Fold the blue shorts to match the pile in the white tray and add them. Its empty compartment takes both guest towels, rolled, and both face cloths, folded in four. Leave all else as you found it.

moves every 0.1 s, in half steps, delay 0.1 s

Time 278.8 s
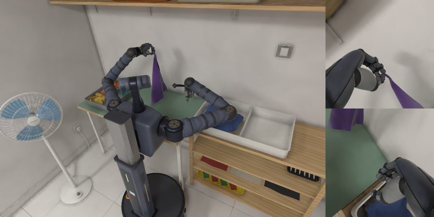C537 R524722566500600500506500600032t515524624i521570625m504570625r488571621l472572609e576696485 L465657640539575554456567440000t515458622i523444625m506450623r490457556l478458551e374692600

hold
hold
hold
L500500498
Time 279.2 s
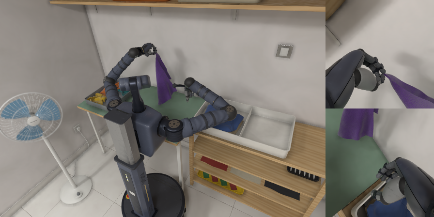C537 R524722566500600500506500600032t515524624i521570625m504570625r488571621l472572609e576696485 L467657640540574554456567440000t515458622i523444625m506450623r490457556l478458551e377691600

hold
hold
hold
hold
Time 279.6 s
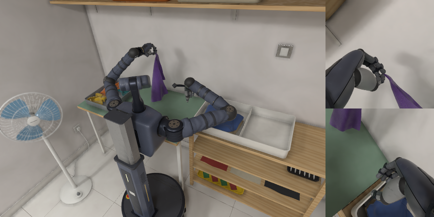C537 R524722566500600500506500600032t515524624i521570625m504570625r488571621l472572609e576696485 L467657639540574554456567440000t515458622i523444625m506450623r490457556l478458551e376691600

hold
hold
E490496
E466487
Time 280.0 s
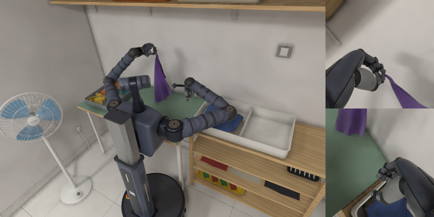C537 R524722566500600500506500600032t515524624i521570625m504570625r488571621l472572609e576696485 L467657639540574554456567440000t515458622i523444625m506450623r490457556l478458551e376691600

E436476
E416469
E418469
E441478
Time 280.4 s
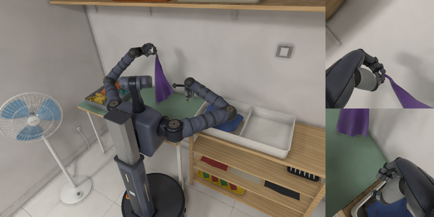C537 R524722566500600500506500600032t515524624i521570625m504570625r488571621l472572609e576696485 L467657639540574554456567440000t515458622i523444625m506450623r490457556l478458551e376691600

hold
hold
hold
hold
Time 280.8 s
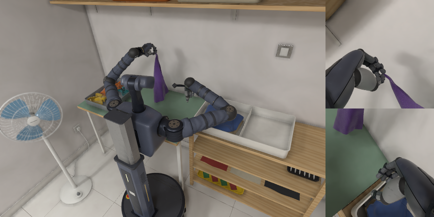C537 R524722566500600500506500600032t515524624i521570625m504570625r488571621l472572609e576696485 L467657639540574554456567440000t515458622i523444625m506450623r490457556l478458551e376691600

hold
hold
hold
hold
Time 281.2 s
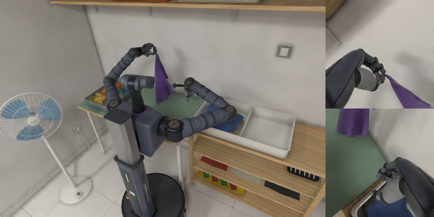C537 R524722566500600500506500600032t515524624i521570625m504570625r488571621l472572609e576696485 L467657639540574554456567440000t515458622i523444625m506450623r490457556l478458551e376691600

hold
hold
hold
hold
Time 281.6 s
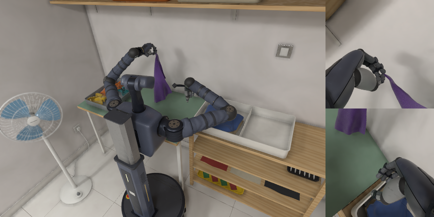C537 R524722566500600500506500600032t515524624i521570625m504570625r488571621l472572609e576696485 L467657639540574554456567440000t515458622i523444625m506450623r490457556l478458551e376691600

hold
hold
hold
hold
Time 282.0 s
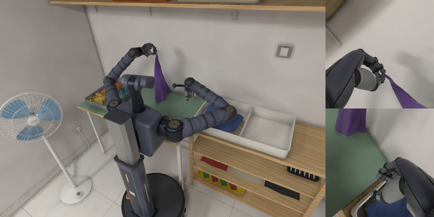C537 R524722566500600500506500600032t515524624i521570625m504570625r488571621l472572609e576696485 L467657639540574554456567440000t515458622i523444625m506450623r490457556l478458551e376691600

hold
hold
hold
hold
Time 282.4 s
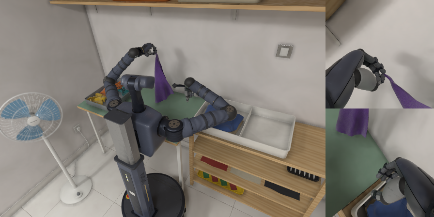C537 R524722566500600500506500600032t515524624i521570625m504570625r488571621l472572609e576696485 L467657639540574554456567440000t515458622i523444625m506450623r490457556l478458551e376691600

hold
hold
hold
hold
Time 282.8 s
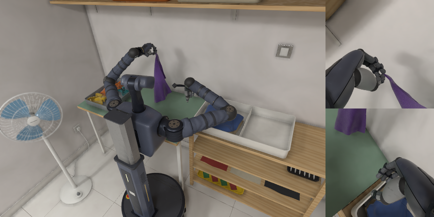C537 R524722566500600500506500600032t515524624i521570625m504570625r488571621l472572609e576696485 L467657639540574554456567440000t515458622i523444625m506450623r490457556l478458551e376691600

hold
hold
hold
hold
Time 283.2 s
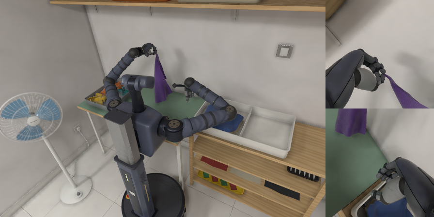C537 R524722566500600500506500600032t515524624i521570625m504570625r488571621l472572609e576696485 L467657639540574554456567440000t515458622i523444625m506450623r490457556l478458551e376691600

hold
hold
hold
hold
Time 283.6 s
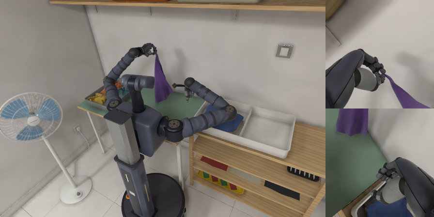C537 R524722566500600500506500600032t515524624i521570625m504570625r488571621l472572609e576696485 L467657639540574554456567440000t515458622i523444625m506450623r490457556l478458551e376691600

hold
hold
hold
hold
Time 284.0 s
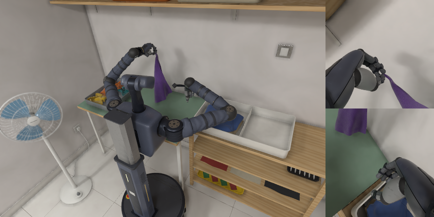C537 R524722566500600500506500600032t515524624i521570625m504570625r488571621l472572609e576696485 L467657639540574554456567440000t515458622i523444625m506450623r490457556l478458551e376691600

hold
hold
hold
hold
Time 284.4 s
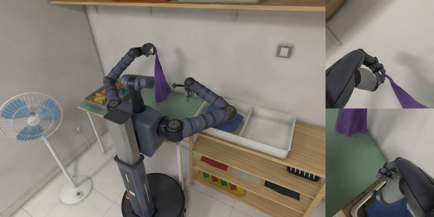C537 R524722566500600500506500600032t515524624i521570625m504570625r488571621l472572609e576696485 L467657639540574554456567440000t515458622i523444625m506450623r490457556l478458551e376691600

hold
hold
hold
hold
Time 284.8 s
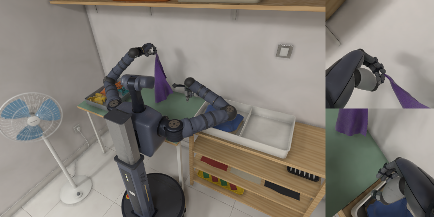C537 R524722566500600500506500600032t515524624i521570625m504570625r488571621l472572609e576696485 L467657639540574554456567440000t515458622i523444625m506450623r490457556l478458551e376691600

hold
hold
hold
hold
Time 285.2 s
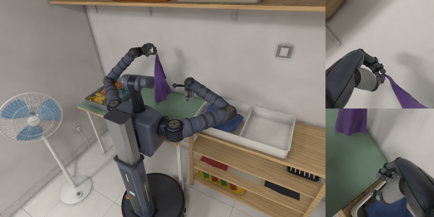C537 R524722566500600500506500600032t515524624i521570625m504570625r488571621l472572609e576696485 L467657639540574554456567440000t515458622i523444625m506450623r490457556l478458551e376691600

hold
hold
hold
hold
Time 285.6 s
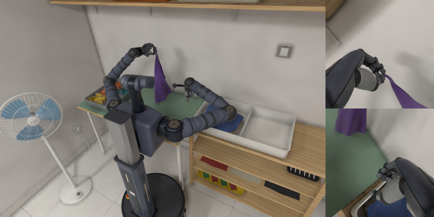C537 R524722566500600500506500600032t515524624i521570625m504570625r488571621l472572609e576696485 L467657639540574554456567440000t515458622i523444625m506450623r490457556l478458551e376691600

hold
hold
hold
hold
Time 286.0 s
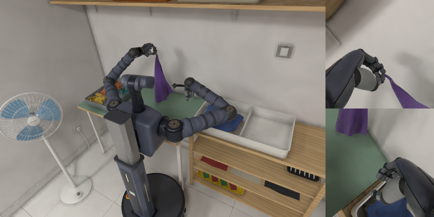C537 R524722566500600500506500600032t515524624i521570625m504570625r488571621l472572609e576696485 L467657639540574554456567440000t515458622i523444625m506450623r490457556l478458551e376691600

hold
hold
hold
hold
hold
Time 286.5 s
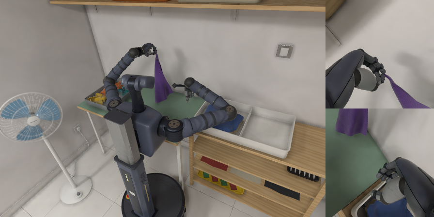C537 R524722566500600500506500600032t515524624i521570625m504570625r488571621l472572609e576696485 L467657639540574554456567440000t515458622i523444625m506450623r490457556l478458551e376691600

hold
hold
hold
hold
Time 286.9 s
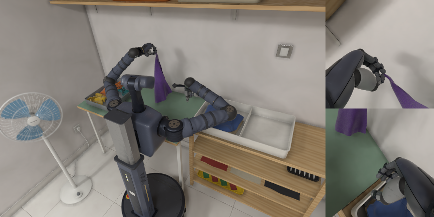C537 R524722566500600500506500600032t515524624i521570625m504570625r488571621l472572609e576696485 L467657639540574554456567440000t515458622i523444625m506450623r490457556l478458551e376691600

hold
hold
hold
hold
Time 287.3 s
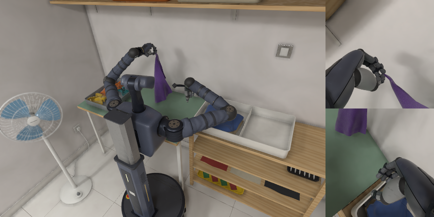C537 R524722566500600500506500600032t515524624i521570625m504570625r488571621l472572609e576696485 L467657639540574554456567440000t515458622i523444625m506450623r490457556l478458551e376691600

hold
hold
hold
hold
hold
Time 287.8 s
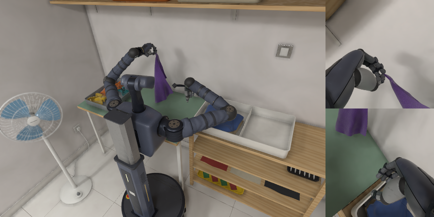C537 R524722566500600500506500600032t515524624i521570625m504570625r488571621l472572609e576696485 L467657639540574554456567440000t515458622i523444625m506450623r490457556l478458551e376691600

hold
hold
hold
hold
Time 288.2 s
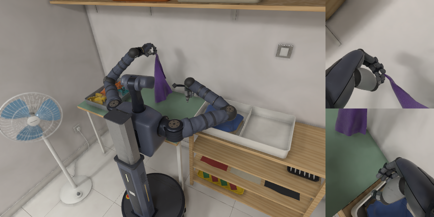C537 R524722566500600500506500600032t515524624i521570625m504570625r488571621l472572609e576696485 L467657639540574554456567440000t515458622i523444625m506450623r490457556l478458551e376691600

hold
hold
hold
hold
hold
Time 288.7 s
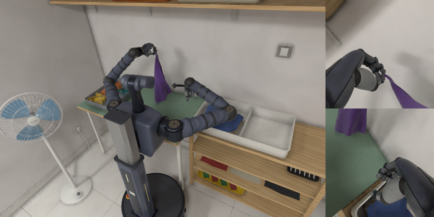C537 R524722566500600500506500600032t515524624i521570625m504570625r488571621l472572609e576696485 L467657639540574554456567440000t515458622i523444625m506450623r490457556l478458551e376691600

hold
hold
hold
hold
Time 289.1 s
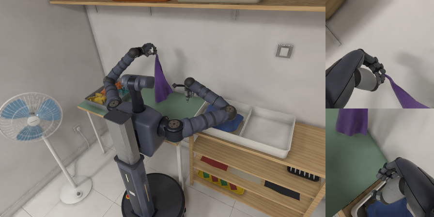C537 R524722566500600500506500600032t515524624i521570625m504570625r488571621l472572609e576696485 L467657639540574554456567440000t515458622i523444625m506450623r490457556l478458551e376691600

hold
L500500500500502500500
L499498496500506500500
L498498494500512500500
L499498490499520503500
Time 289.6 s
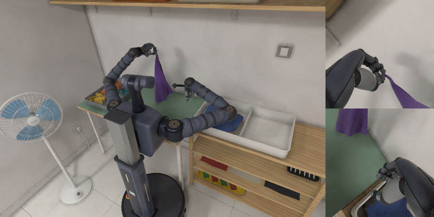C537 R524722566500600500506500600032t515524624i521570625m504570625r488571621l472572609e576696485 L467657639541574553455567441000t515458622i523444625m506450623r490457556l478458551e376692600

L500498487499526503500
L499496485498528501500
L500498487498526501500
L500496487501526502500
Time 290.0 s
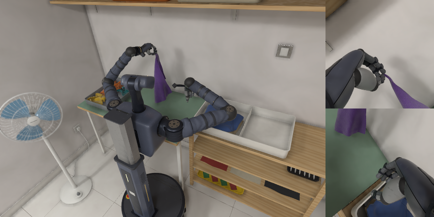C537 R524722566500600500506500600032t515524624i521570625m504570625r488571621l472572609e576696485 L467657636549575544443566451000t515458622i523444625m506450623r490457556l478458551e373694599

L500498487499526503500
L500496487499528503500
L500496487499528503500e497500499
L502496487499526503500
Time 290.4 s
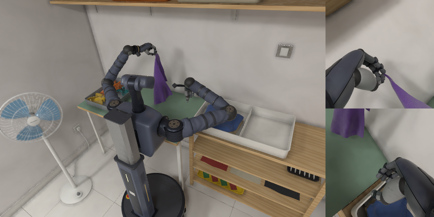C537 R524722566500600500506500600032t515524624i521570625m504570625r488571621l472572609e576696485 L468656633555576535434565461000t515458622i523444625m506450623r490457556l478458551e372695599

L500498487499526503500
L502498487498528501500
L502498487498528501500
L500498487499526503500
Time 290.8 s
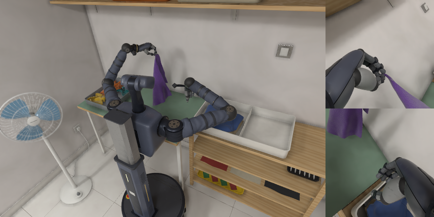C537 R524722566500600500506500600032t515524624i521570625m504570625r488571621l472572609e576696485 L468656630560577521426563477000t515458622i523444625m506450623r490457556l478458551e374695600

L500498487499526503500
L502496487499526503500
L503498489499526503500
L503496489499526503500
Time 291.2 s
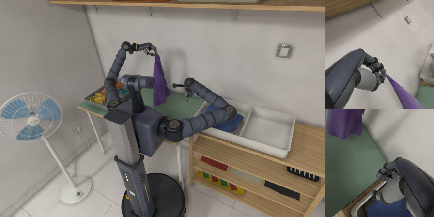C537 R524722566500600500506500600032t515524624i521570625m504570625r488571621l472572609e576696485 L468655627561579508422562492000t515458622i523444625m506450623r490457556l478458551e379696601

L503498489499528503500
L502496487499528503500
L502496487499526503500
L502498487499526503500
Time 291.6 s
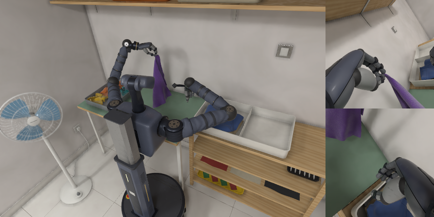C537 R524722566500600500506500600032t515524624i521570625m504570625r488571621l472572609e576696485 L469655624560580497421560506000t515458622i523444625m506450623r490457556l478458551e383695603

L502498487499526503500
L501498491501520502500
L502498493501514502500
hold
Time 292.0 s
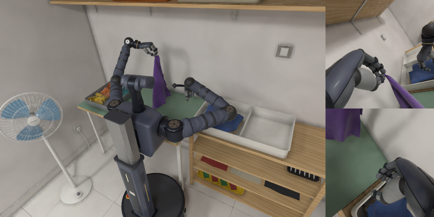C537 R524722566500600500506500600032t515524624i521570625m504570625r488571621l472572609e576696485 L469655621557581486422559520000t515458622i523444625m506450623r490457556l478458551e389693604

hold
hold
hold
hold
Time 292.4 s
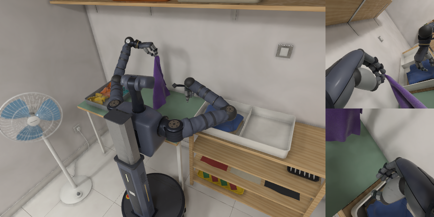C537 R524722566500600500506500600032t515524624i521570625m504570625r488571621l472572609e576696485 L469655621557581484422559522000t515458622i523444625m506450623r490457556l478458551e391693604

hold
hold
hold
hold
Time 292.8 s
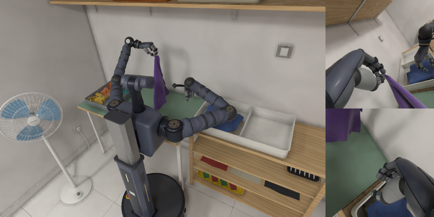C537 R524722566500600500506500600032t515524624i521570625m504570625r488571621l472572609e576696485 L469655621557581484422559522000t515458622i523444625m506450623r490457556l478458551e391693604

hold
hold
hold
hold
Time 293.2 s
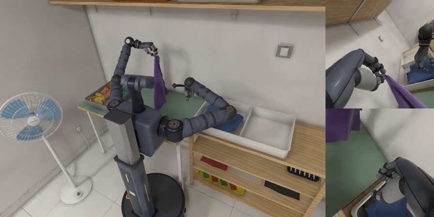C537 R524722566500600500506500600032t515524624i521570625m504570625r488571621l472572609e576696485 L469655621557581484422559522000t515458622i523444625m506450623r490457556l478458551e391693604

hold
hold
hold
hold
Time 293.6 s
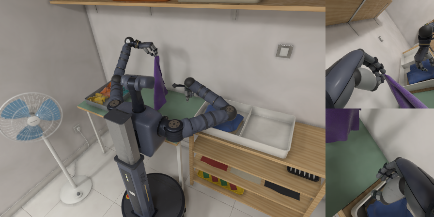C537 R524722566500600500506500600032t515524624i521570625m504570625r488571621l472572609e576696485 L469655621557581484422559522000t515458622i523444625m506450623r490457556l478458551e391693604

hold
hold
hold
hold
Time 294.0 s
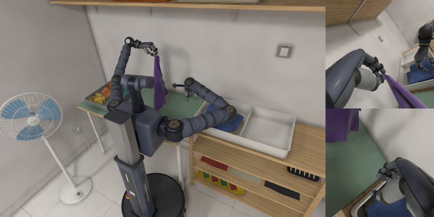C537 R524722566500600500506500600032t515524624i521570625m504570625r488571621l472572609e576696485 L469655621557581484422559522000t515458622i523444625m506450623r490457556l478458551e391693604

hold
hold
hold
hold
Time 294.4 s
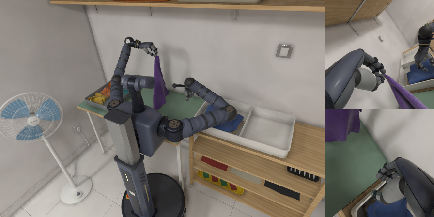C537 R524722566500600500506500600032t515524624i521570625m504570625r488571621l472572609e576696485 L469655621557581484422559522000t515458622i523444625m506450623r490457556l478458551e391693604

hold
hold
hold
hold
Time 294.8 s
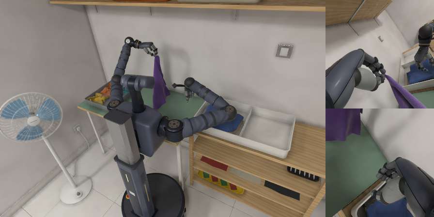C537 R524722566500600500506500600032t515524624i521570625m504570625r488571621l472572609e576696485 L469655621557581484422559522000t515458622i523444625m506450623r490457556l478458551e391693604

hold
hold
hold
hold
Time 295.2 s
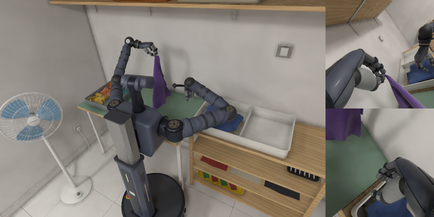C537 R524722566500600500506500600032t515524624i521570625m504570625r488571621l472572609e576696485 L469655621557581484422559522000t515458622i523444625m506450623r490457556l478458551e391693604

hold
hold
hold
hold
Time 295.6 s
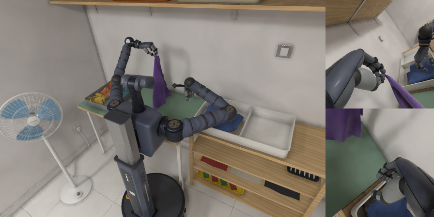C537 R524722566500600500506500600032t515524624i521570625m504570625r488571621l472572609e576696485 L469655621557581484422559522000t515458622i523444625m506450623r490457556l478458551e391693604

hold
hold
hold
hold
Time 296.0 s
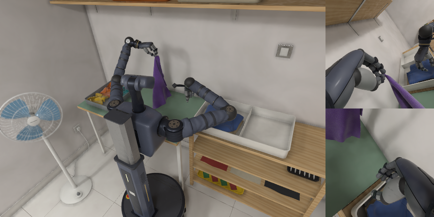C537 R524722566500600500506500600032t515524624i521570625m504570625r488571621l472572609e576696485 L469655621557581484422559522000t515458622i523444625m506450623r490457556l478458551e391693604

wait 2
Rt500499500i500501500l500501500
R498498507507496502500t500491500i500509500m500509500r500509500l500509500
R494498515515492506500t500487500i500513500m500513500r500513500l500513500
R492498520520486508500
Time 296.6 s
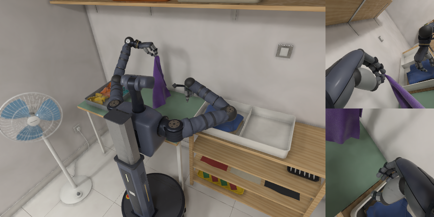C537 R523722568499600504504496600041t515519625i521575625m504575625r488575622l472578609e576697485 L469655621557581484422559522000t515458622i523444625m506450623r490457556l478458551e391693604

R491496524524482509500l501504500
R490496528527482510500l501501500
R489496529527482512500
R489498529527482512500
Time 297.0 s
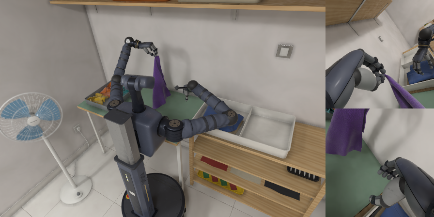C537 R521721574490597521492478597058t515511624i521583625m504583625r488583621l473585609e577702481 L469655621557581484422559522000t515458622i523444625m506450623r490457556l478458551e391693604

R491500530529482511500
R491498530529482511500
R489498529527482512500
R489498529527482512500
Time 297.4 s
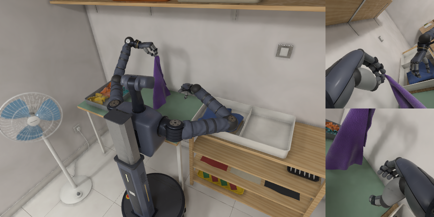C537 R518720581478590538482458589058t515510624i521583625m504583625r488584621l473585609e578710478 L469655621557581484422559522000t515458622i523444625m506450623r490457556l478458551e391693604

R489498531527482512500
R491498530527482512500
R489500529529482511500
R489500531529482511500
